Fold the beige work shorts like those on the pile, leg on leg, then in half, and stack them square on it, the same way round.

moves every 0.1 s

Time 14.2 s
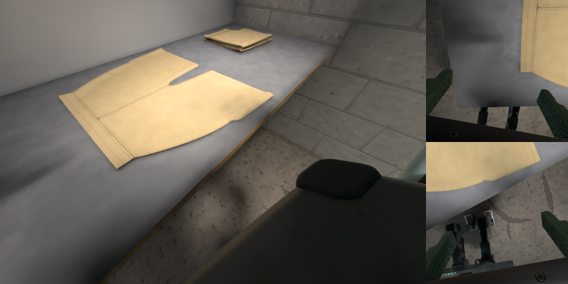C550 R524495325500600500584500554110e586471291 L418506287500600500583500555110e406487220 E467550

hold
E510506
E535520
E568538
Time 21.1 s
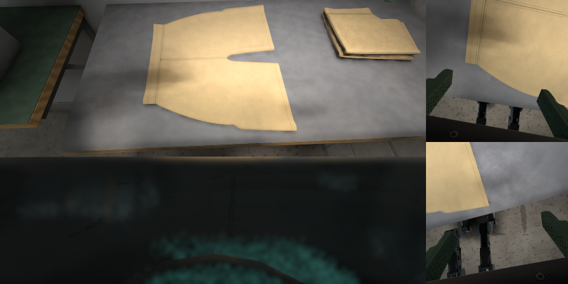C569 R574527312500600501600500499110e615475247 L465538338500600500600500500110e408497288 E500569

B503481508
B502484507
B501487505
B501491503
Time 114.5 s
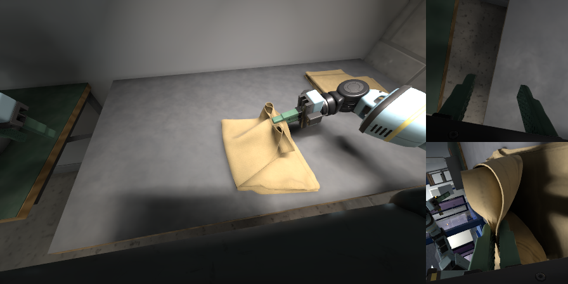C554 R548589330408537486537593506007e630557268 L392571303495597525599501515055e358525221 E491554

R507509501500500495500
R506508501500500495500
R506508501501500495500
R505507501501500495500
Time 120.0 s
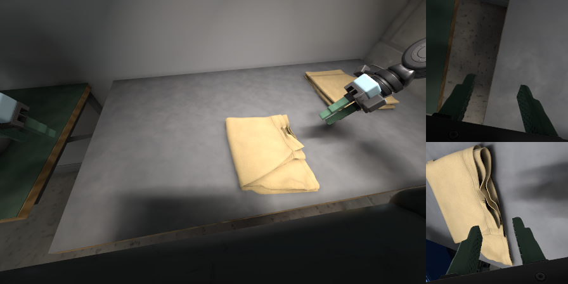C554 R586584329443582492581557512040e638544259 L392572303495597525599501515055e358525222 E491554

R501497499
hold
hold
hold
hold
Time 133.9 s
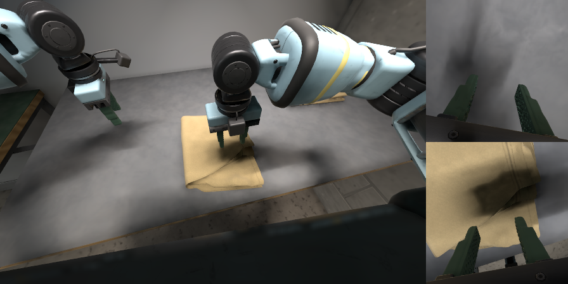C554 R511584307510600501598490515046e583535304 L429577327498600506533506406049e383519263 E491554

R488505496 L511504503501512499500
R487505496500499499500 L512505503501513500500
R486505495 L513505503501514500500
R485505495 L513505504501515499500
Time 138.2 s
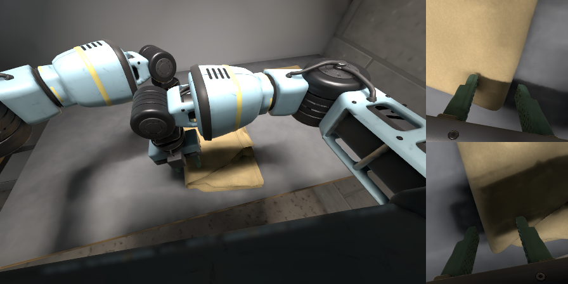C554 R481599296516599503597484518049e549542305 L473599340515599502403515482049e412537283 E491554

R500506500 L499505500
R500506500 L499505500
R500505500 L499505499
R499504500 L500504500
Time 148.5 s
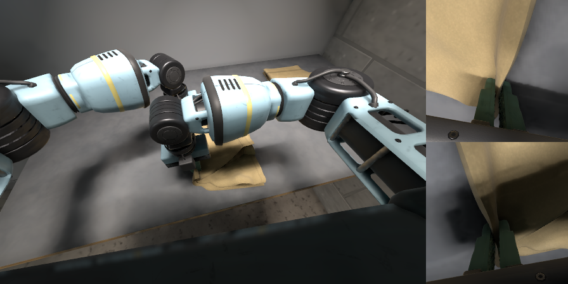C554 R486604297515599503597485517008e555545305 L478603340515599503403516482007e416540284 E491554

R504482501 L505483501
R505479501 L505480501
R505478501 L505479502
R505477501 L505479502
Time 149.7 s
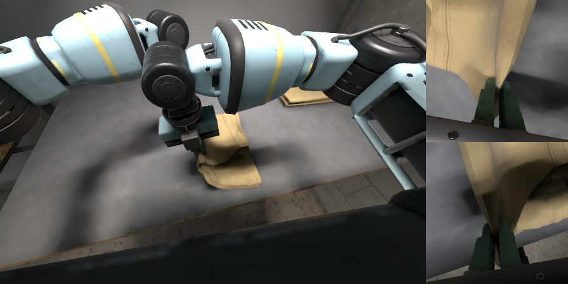C554 R491583298515599503597485517008e560530306 L483583341515599503403515482007e420530285 E491554

hold
hold
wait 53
R500499500 L500499500
R500495500e500502500 L500495500e500506500
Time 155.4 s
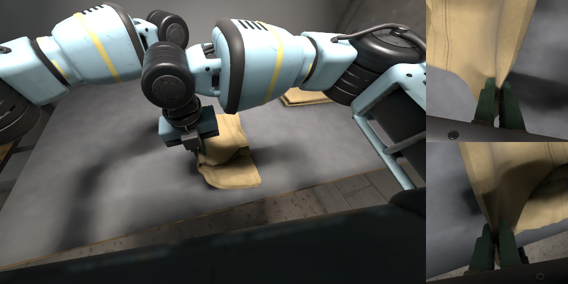C554 R491583298515599503597485517008e560530306 L483583341515599503403515482007e421530285 E491554

R500488500e500501499 L500488500e501508500
R500482500501500500500e500496498 L500481501e502502498
R500476500e499492497 L500475501501500500500e504496498
R500473500e499488497 L500472500e505492497
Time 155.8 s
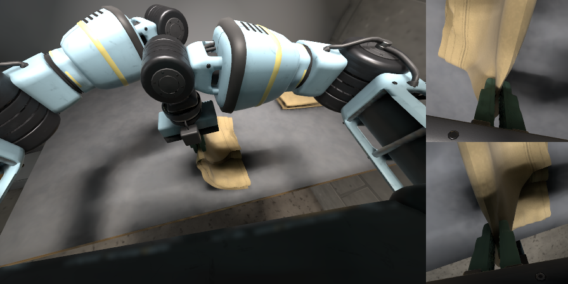C554 R491581301515599504597485517008e559536307 L483581344515599504403516482007e421538287 E491554

R500474500e499485496 L500473500e505489497
R500478500501500500500e500485496 L500478500e505488497
R500481500e500486496 L500482500e504487496
R500482500e500485495 L500482500501500500500e504486496
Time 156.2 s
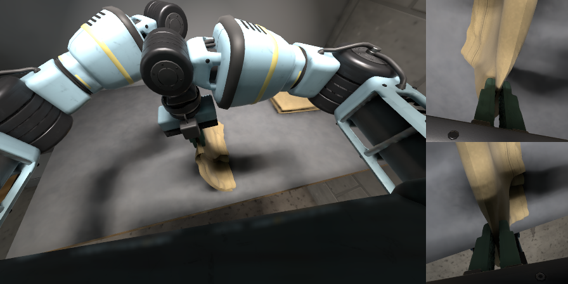C554 R490581304515599504597485517008e558538309 L482580347515599504403516482007e423542289 E491554

R500480499e500483494 L500479500e506484495
R500478499e500481493 L500477500e507481494
R500478500e500480492 L500477500e508480493
R500478500e501480492 L500478500e509480493
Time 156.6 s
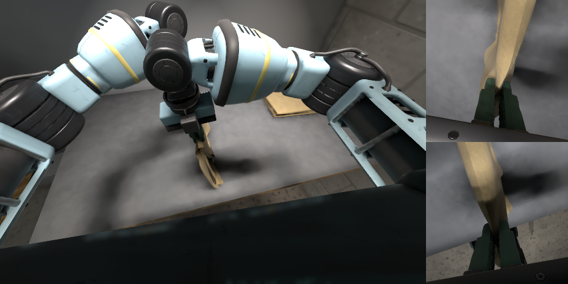C554 R489582310515599504597484517008e557542311 L481581352515599505403516482007e425545292 E491554

R500479500501500500500e501481491 L501479500e510481492
R500481500e501482490 L500481500e511481491
R500481499e500483488 L500482499e513481490
R500482499499500500500e500485486 L500483499e516481488
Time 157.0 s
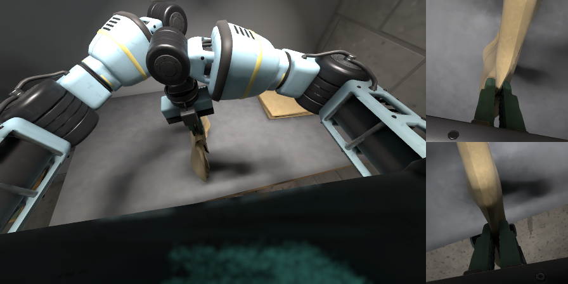C554 R488584317515599505597484517008e556544315 L480583360515599505403516482007e429547296 E491554

R500488500e500487484 L500489499e520481486
R500495500499500500500e499494486 L500497500499500500500e521486487
R500502500498500500500e499505492 L500505500e515497493
Re499509499 L500508500498500500500e506505499
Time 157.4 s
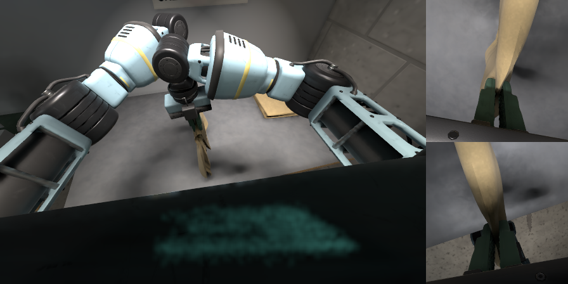C554 R487590325515599502597485517008e554549317 L479591368515599503403516482007e436549298 E491554

hold
hold
R500496499
hold
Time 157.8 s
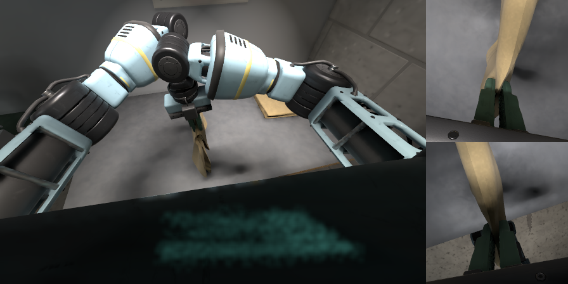C554 R487589324515599502597485517008e555549317 L479589367515599503403515482007e436549298 E491554

hold
hold
hold
hold
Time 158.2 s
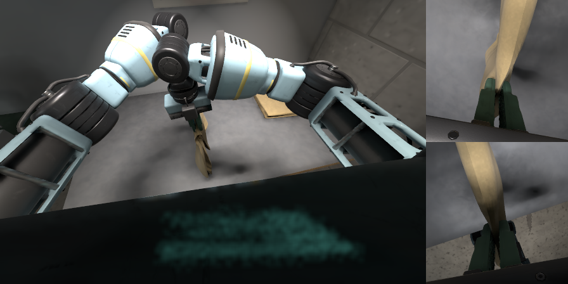C554 R487589324515599502597485517008e555549317 L479589367515599503403515482007e436549298 E491554

hold
hold
L500499500
hold
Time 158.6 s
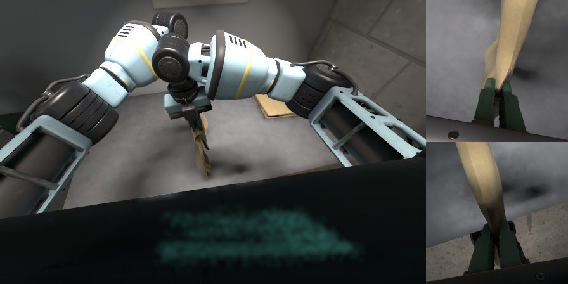C554 R487589324515599502597485517008e555549317 L479589367515599503403515482007e436549298 E491554

hold
hold
hold
hold
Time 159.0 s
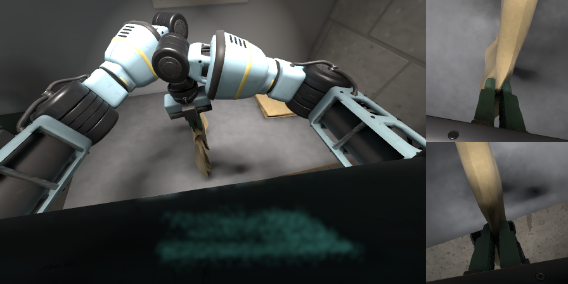C554 R487589324515599502597485517008e555549317 L479589367515599503403515482007e436549298 E491554

hold
hold
hold
hold
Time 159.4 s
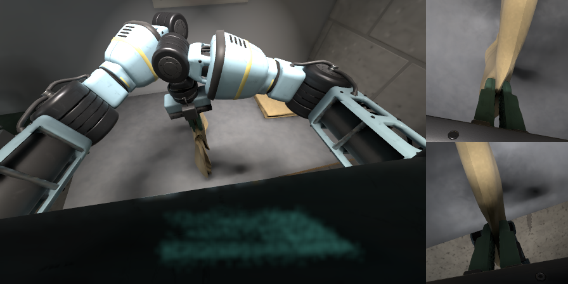C554 R487589324515599502597485517008e555549317 L479589367515599503403515482007e436549298 E491554

hold
hold
hold
hold
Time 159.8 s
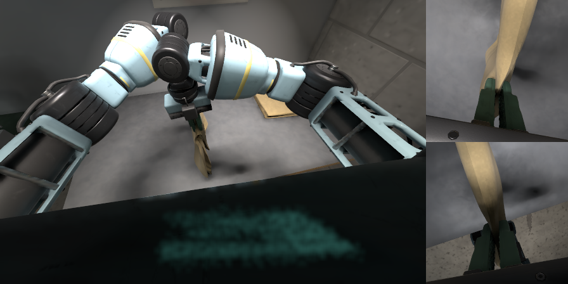C554 R487589324515599502597485517008e555549317 L479589367515599503403515482007e436549298 E491554

hold
hold
R502499503501497498500 L498499503501498498500
R505499507501494497500e501489501 L497499506501495496500
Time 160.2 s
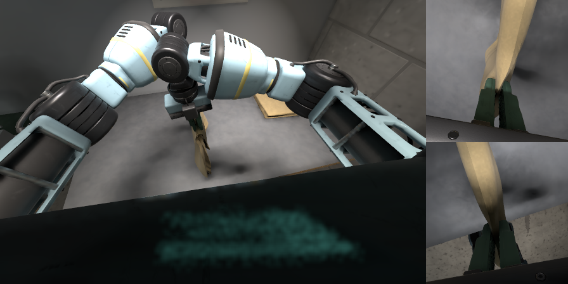C554 R488589325517599504596483520008e554549317 L479589368517598504404517480007e436549298 E491554

R506499510501493496500e502486501 L496499508501493496500
R507499512501492496500e502486501 L495499509501492496500
R507500512502491496500e501484500 L495499509502492496500
R508499513502491496500e502481500 L495499509502491495500
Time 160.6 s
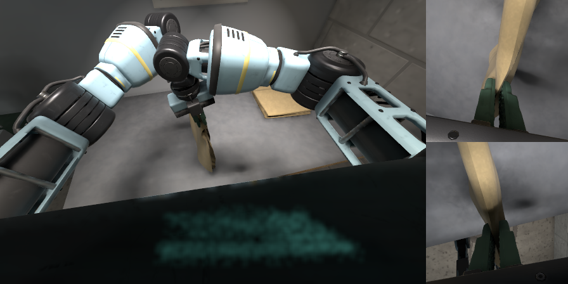C554 R491589330522597508592477531008e555543317 L477589372522597508408523470007e434549298 E491554

R508498514502491495500e501479500 L495498509502491495500
R508500515502490495500e500480500 L494500510502490495500
R509499517503489495500e500480499 L494499511502489495500
R510498518503489495500e501481498 L494497511503488494500
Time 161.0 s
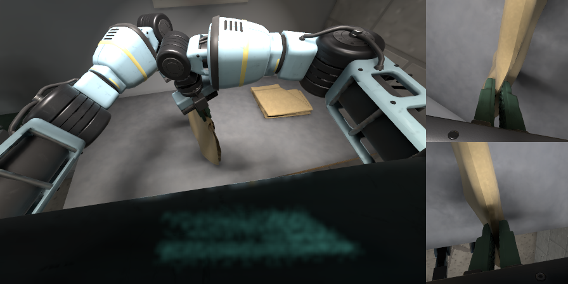C554 R494589338527595515584469544008e556534317 L474588376528595514416531457007e432550298 E491554

R510498519503488494500e501487499 L494499511503488494500
R509499520503487494500e501493500 L494500511504488495500
R509499522504487494500e502495500 L494499511504487495500
R510498523505487495500e504495499 L495497511505487494500
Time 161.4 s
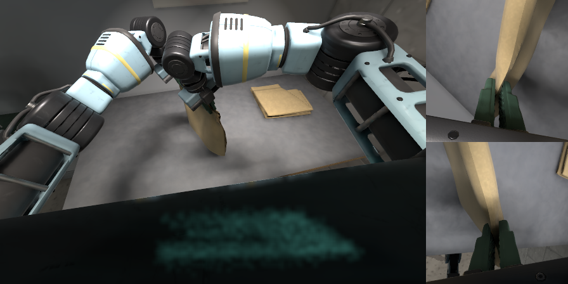C554 R499588346532591525572460557008e556530316 L472588381532591525428540444007e427553297 E491554

R510499523505487495500 L495499510505486494500
R510499524505486495500 L495500510505486494500
R510499525506486494500 L495500510505486494500
R509498526506486495500 L495499510505486495500
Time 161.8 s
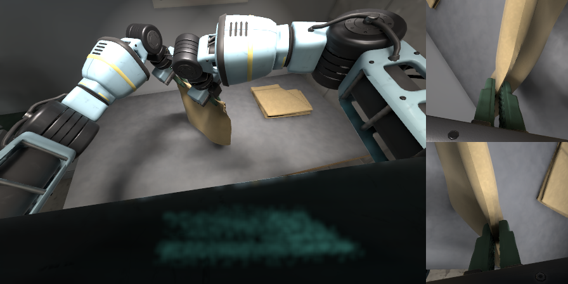C554 R503588357532587539556450566008e559529316 L470588385533586538444550434007e422558295 E491554

R508498527506485495500 L496498510506486495500
R509499527507485495500 L496498510507485496500
R508500527507485496500 L497499509507485496500
R507499528507485497500 L498498509507486496500
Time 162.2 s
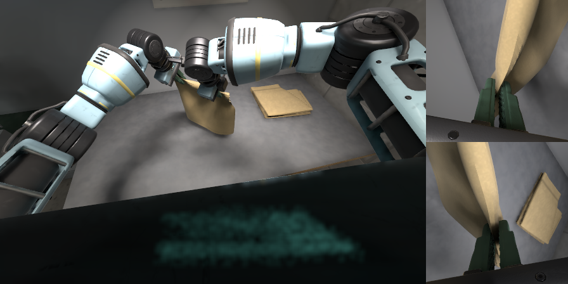C554 R506588369527580553537440571008e563529316 L468588390528580553463560429007e419562294 E491554

R507498528507486497500 L498499508507486496500
R507499528507486497500 L498499508507486497500
R506499528508486498500 L499500508507486498500
R505499527508486498500 L500499507507486498500
